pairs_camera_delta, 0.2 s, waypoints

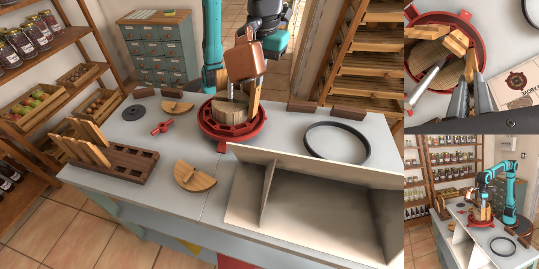R 144 -148 518, 10 67 74, 80 38 -46, 8. Camera 508, -10 -67 -74

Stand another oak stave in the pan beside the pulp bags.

position x=-1 y=+0 z=+1 grip=-8
